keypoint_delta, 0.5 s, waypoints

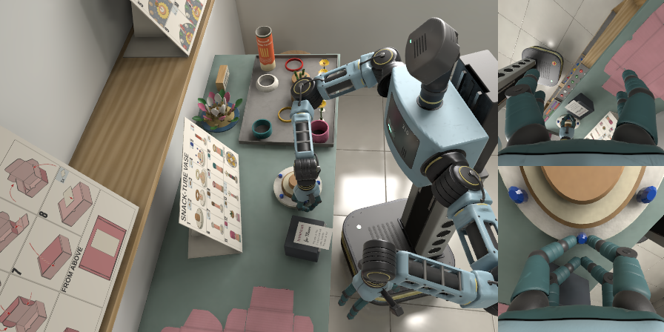R 23 1326 743, 0 100 0, 95 0 33, 12, tips 19 -13 131, 19 15 131, -19 5 131, -19 -7 131. L 148 1065 332, 0 100 0, -89 0 -46, 112, tips 19 66 131, 19 -66 131, -19 -66 131, -19 66 131. Base. Camera 1362, -11 81 57, 99 14 0

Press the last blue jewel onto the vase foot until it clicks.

R500500500491500497509501503t500495500i500503500m500512500r500490500 L500500500 B500500500
